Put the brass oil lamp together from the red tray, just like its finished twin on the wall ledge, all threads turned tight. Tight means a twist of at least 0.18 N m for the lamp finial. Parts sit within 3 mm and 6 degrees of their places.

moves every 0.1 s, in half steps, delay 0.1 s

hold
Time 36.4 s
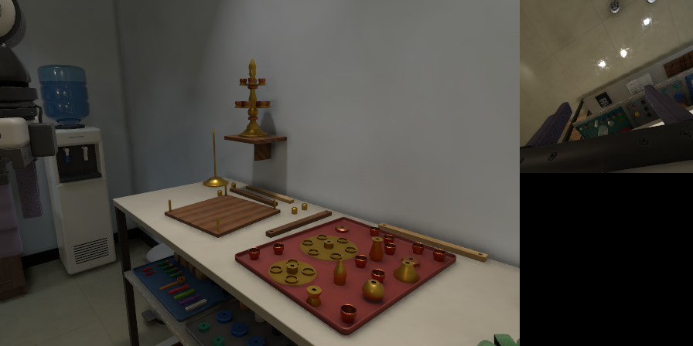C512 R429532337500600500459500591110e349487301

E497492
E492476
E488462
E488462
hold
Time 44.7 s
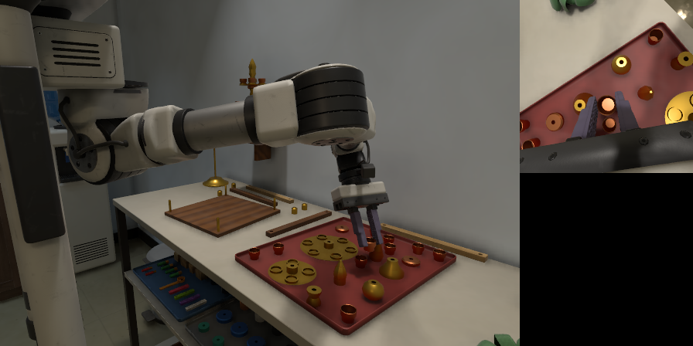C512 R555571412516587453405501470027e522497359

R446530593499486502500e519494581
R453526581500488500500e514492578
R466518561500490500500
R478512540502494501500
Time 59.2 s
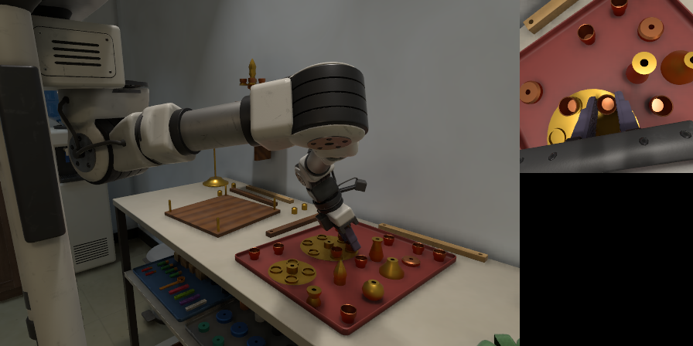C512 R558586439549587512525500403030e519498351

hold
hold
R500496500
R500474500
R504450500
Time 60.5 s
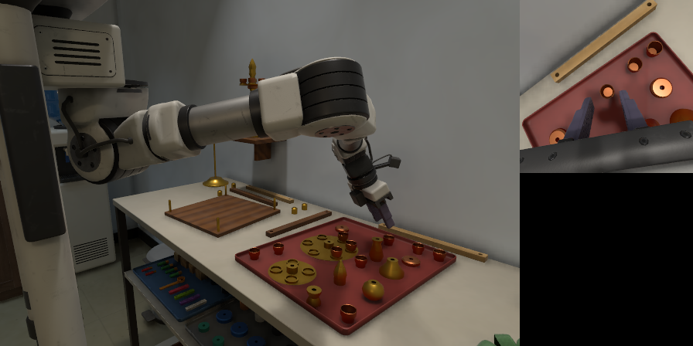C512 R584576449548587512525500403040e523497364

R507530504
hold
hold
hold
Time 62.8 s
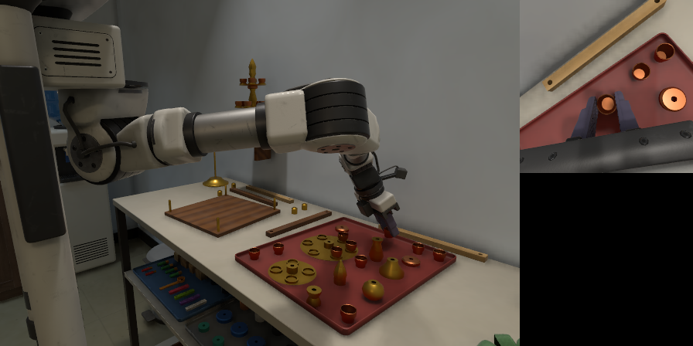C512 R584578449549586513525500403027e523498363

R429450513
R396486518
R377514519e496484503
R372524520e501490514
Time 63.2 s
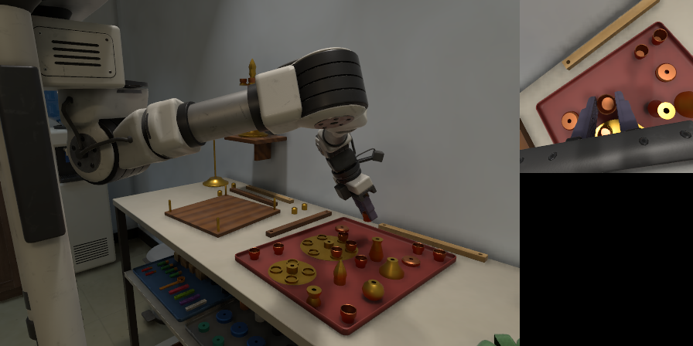C512 R565572452549586512525500403027e521491362

R372528520e506500522
R385526518e509506525
R412522515e509510525
R440514510e506506517
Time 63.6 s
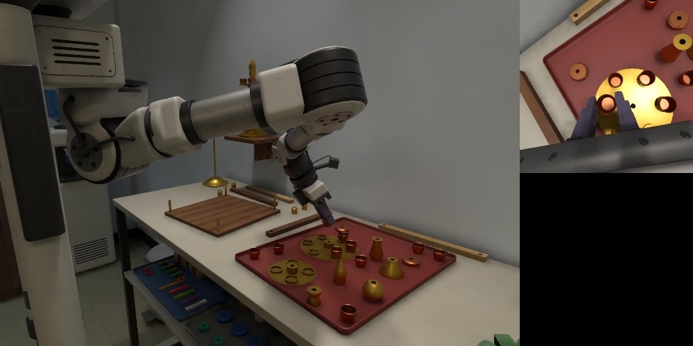C512 R541577456549586512525500403027e522492367

R469508506e503502511
hold
R500500500
hold
R503500502
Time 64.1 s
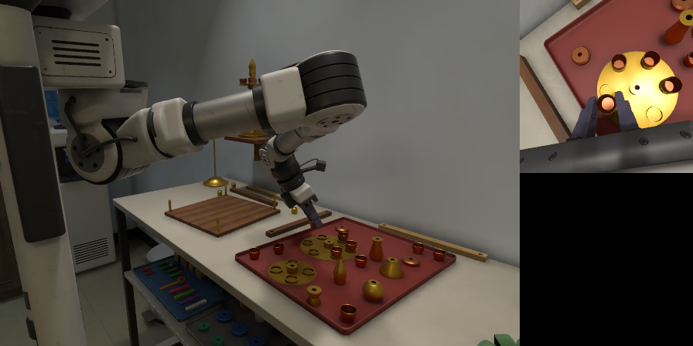C512 R537578457549587512525500403027e523492368

R519508506
R534516512
R531528510
R518536505
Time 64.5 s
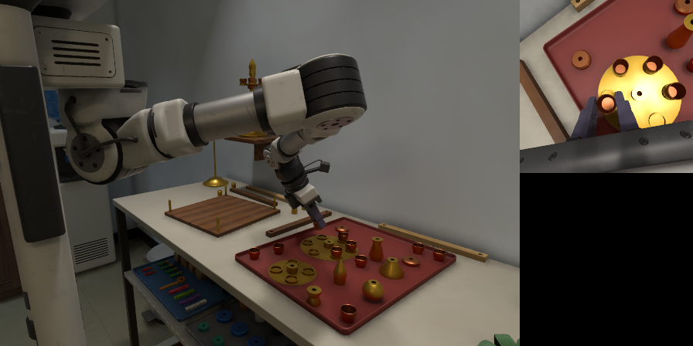C512 R542580458549587512525500403027e524495370

R506532501
R500524500
hold
R500504500
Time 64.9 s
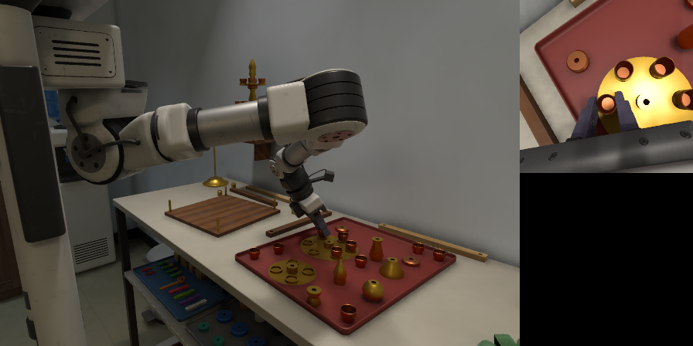C512 R543587458549587512525500403027e525498370

hold
hold
R500500500500500500510
hold
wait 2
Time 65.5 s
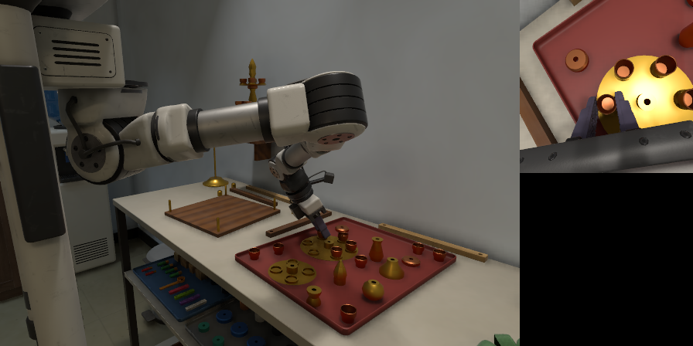C512 R543587458549587512525500403037e525498370

hold
hold
R500486500
R500460500
R511438497
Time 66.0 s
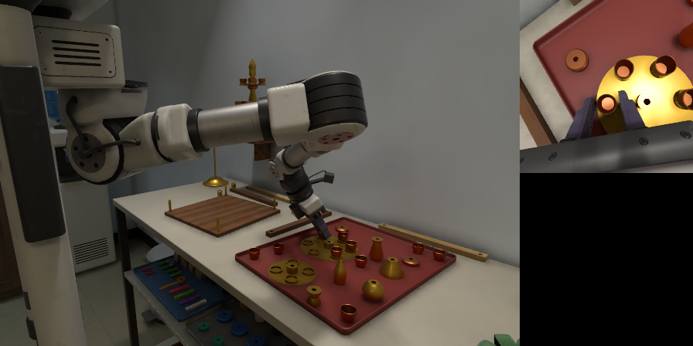C512 R543585459549586512525500403037e524496370

R530428487500502500500e484454475
R562442475500506500500e484462471
R597470462500510500500e488484468
R619494454500512500503e494506469
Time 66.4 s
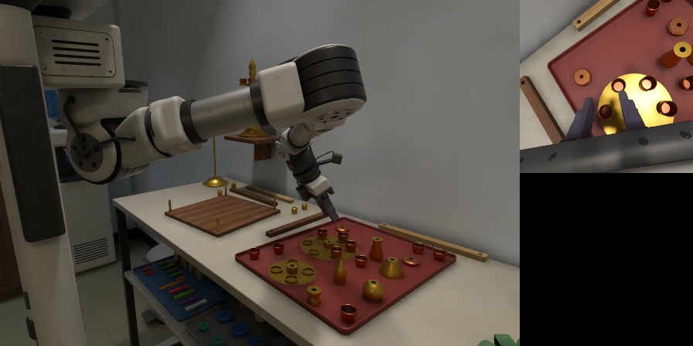C512 R552572455549586511522500402037e521489364

R628504450500512500500e497516476
R629506448500512500500e502520485
R630506447500512500500e504524493
R620512452500510500500e506526501
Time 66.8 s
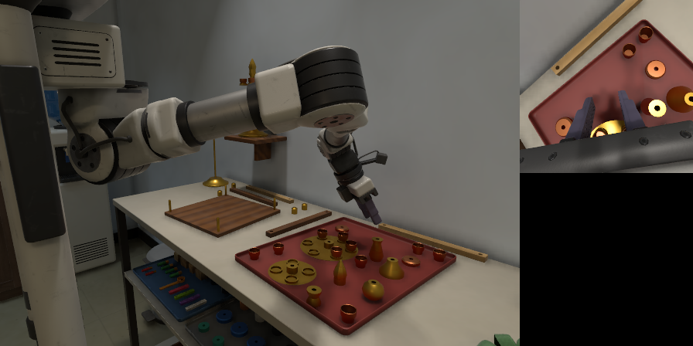C512 R579572444549587507513500401040e521493361

R602520461501508498500
R572532474501506498500
R538540485
R515536494
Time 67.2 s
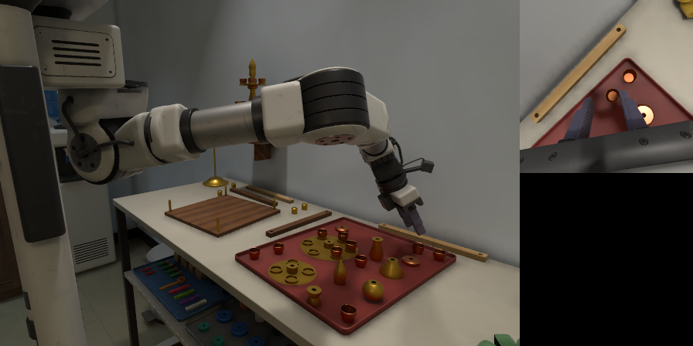C512 R598577437550587504508500400040e523500362

hold
R499504502
hold
hold
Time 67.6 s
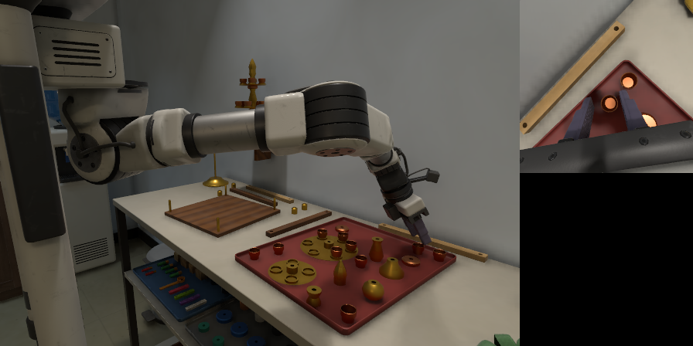C512 R599581436550586504508500400040e523502362

R501516498
R502530497
R501534498
R500526500
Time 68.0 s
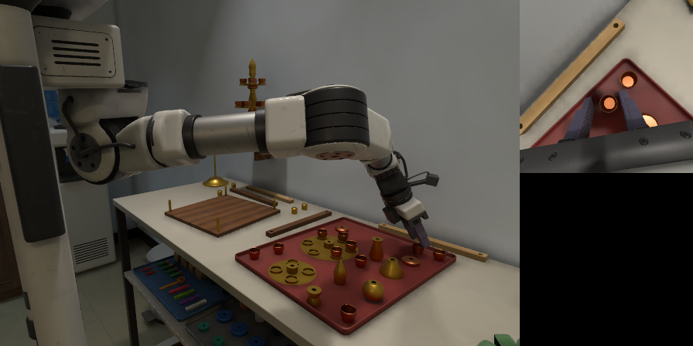C512 R599585436550587504508500400040e524505362

R500514500
hold
hold
R500500500500502500475
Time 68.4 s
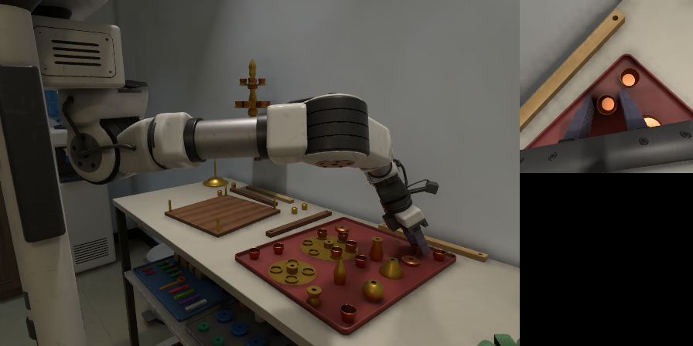C512 R599587436550586504508500400040e524506363

hold
hold
hold
hold
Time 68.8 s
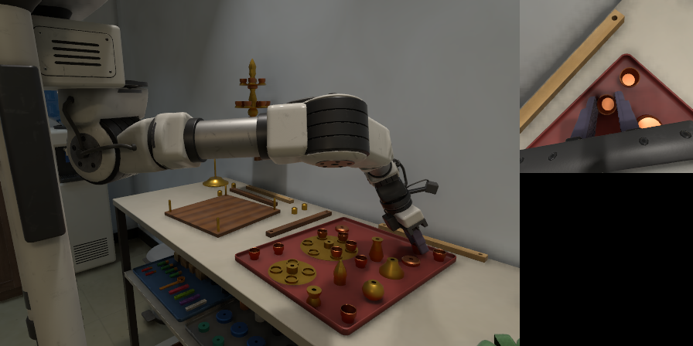C512 R599587436550586504507500400027e524506363

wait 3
R500474500e499480502
R497448501e495462497
R485422503
R467418507499504502500
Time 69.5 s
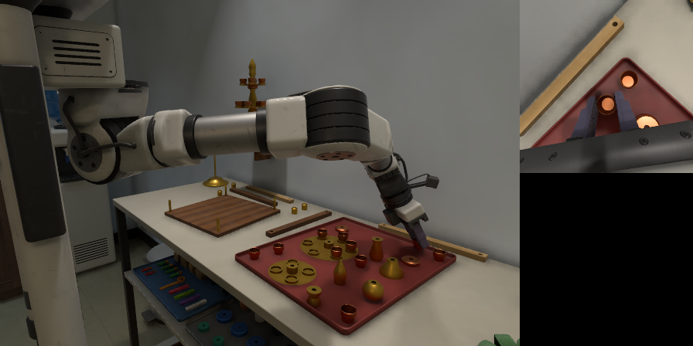C512 R599580436550586504507500400027e523500362

R435442514499510502500
R404476520500514500500e490460497
R383502524500516500500e494470503
R372514525499518502500e498478512
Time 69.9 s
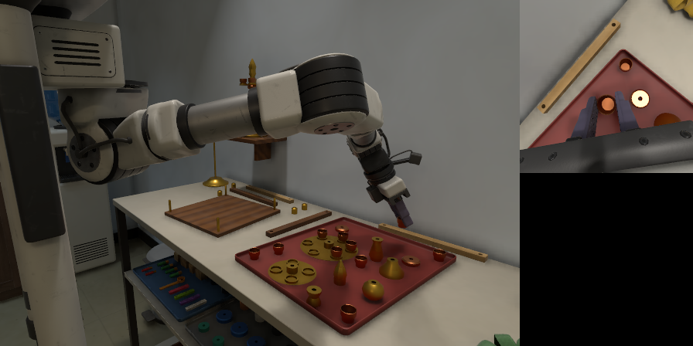C512 R583570439551586500500500400027e521491361

R368520527499518502500e503490523
R369520526500518500500e507494533
R369520526500518500500e509498542
R369520526499518502500e512504552
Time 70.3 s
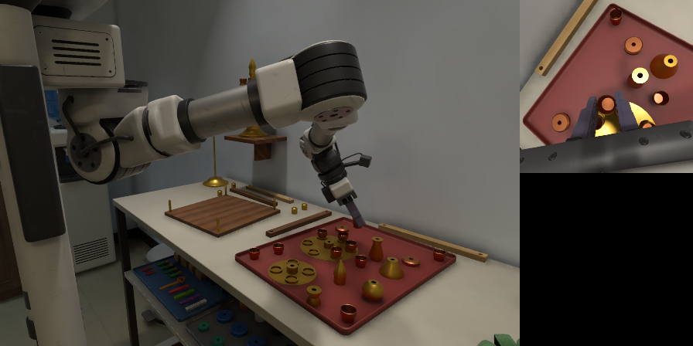C512 R556574445550586494487501401027e522489367

R376520525499518502500e514510558
R387518522499516502500e513514560
R412514518499512502500e510512549
R443508512500508500500
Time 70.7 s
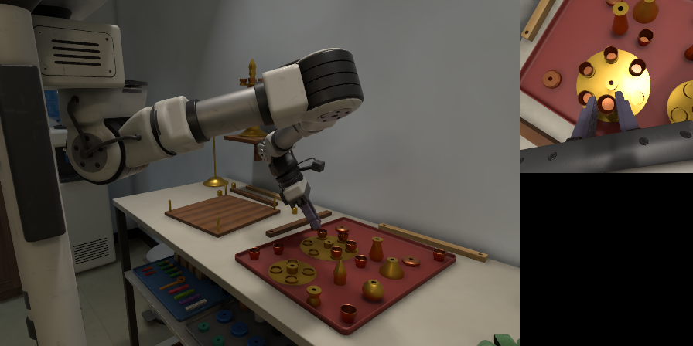C512 R531577450549586488476500403027e524491378

R472506505
hold
R499500502
hold
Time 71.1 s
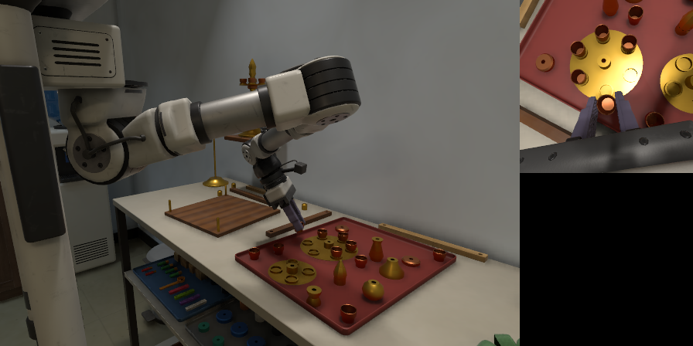C512 R526578451549586487473500404027e524492380

hold
hold
R521508496
R539518492
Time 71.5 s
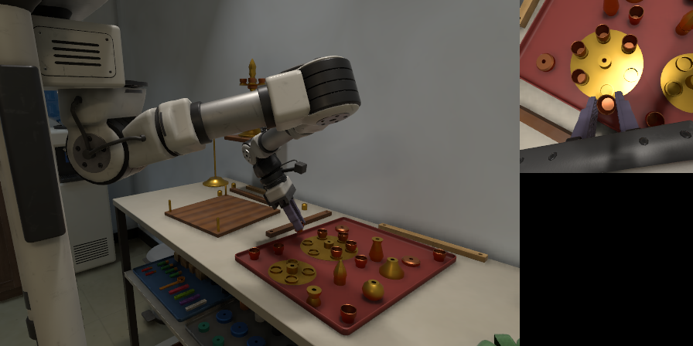C512 R528579451549586487473500404027e524493380

R534530492
R516536495
R505534498
R502524501
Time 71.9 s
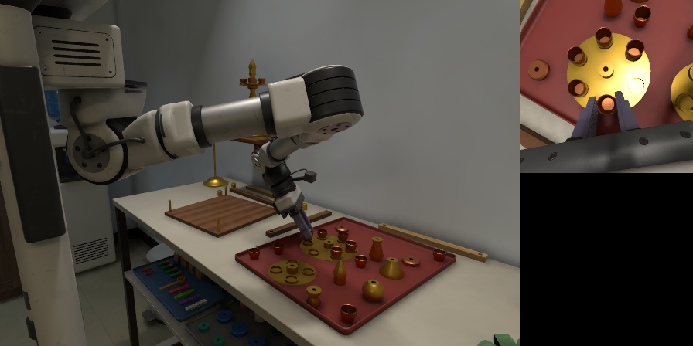C512 R532585449548586486473500404027e525497379

R500512500
hold
hold
R500502500499500502510
hold
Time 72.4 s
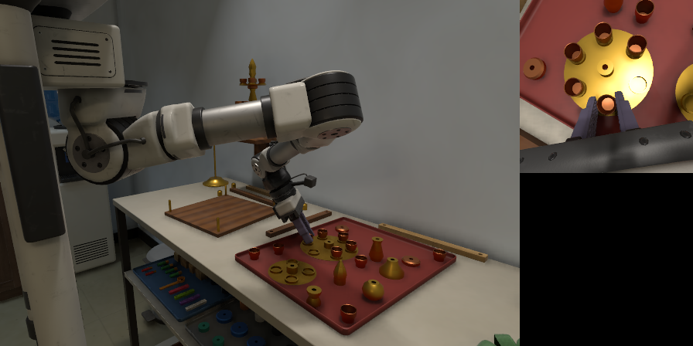C512 R532587449549586487473500404027e526498379

hold
hold
hold
hold
